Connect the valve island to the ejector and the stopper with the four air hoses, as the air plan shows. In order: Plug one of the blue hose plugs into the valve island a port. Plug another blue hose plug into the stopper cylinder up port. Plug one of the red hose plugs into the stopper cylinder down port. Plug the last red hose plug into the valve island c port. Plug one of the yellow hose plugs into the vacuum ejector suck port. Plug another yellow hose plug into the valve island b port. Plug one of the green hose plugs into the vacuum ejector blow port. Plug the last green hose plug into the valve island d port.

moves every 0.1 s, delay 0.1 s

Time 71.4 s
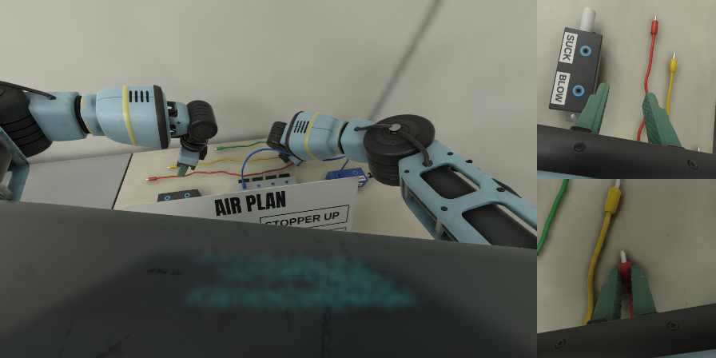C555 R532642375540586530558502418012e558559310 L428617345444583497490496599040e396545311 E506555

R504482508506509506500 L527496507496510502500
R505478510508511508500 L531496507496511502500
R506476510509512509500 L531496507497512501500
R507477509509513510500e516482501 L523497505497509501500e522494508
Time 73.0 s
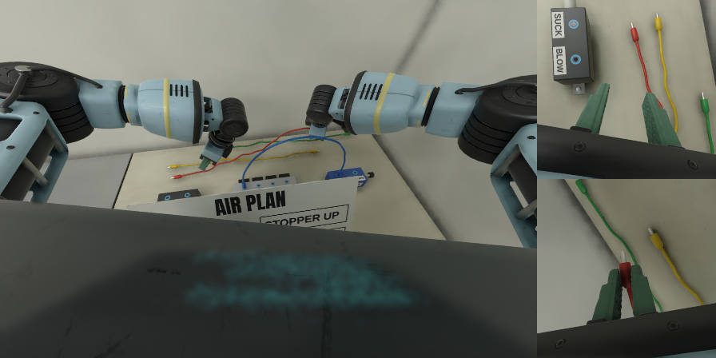C555 R548612385523583552473556422012e589542308 L445615350441581504513504599040e412543319 E506555

R516494497508513511500e521497492
R516496496508512511500
R515496495508512511500
R516497494508513511500
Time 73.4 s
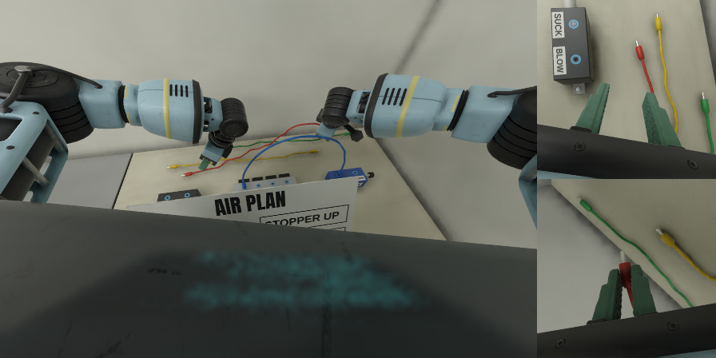C555 R555610383520579558449559437012e598541304 L445615350441581504513504599040e412543319 E506555

R516499493508513510500
R515501492508512510500
R515501491509512511500
R515502489509512512500
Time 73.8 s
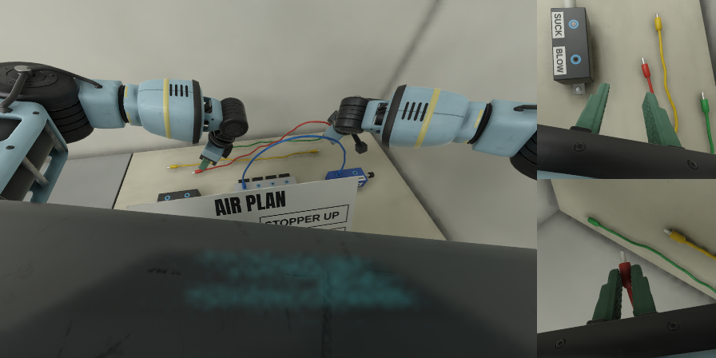C555 R562609380519575564429556456012e607544299 L445615350441581504513504599040e412543319 E506555

R515503488508512511500
R514504488508512511500
R514505487509512511500e516510486
R514507486509512511500e516511486
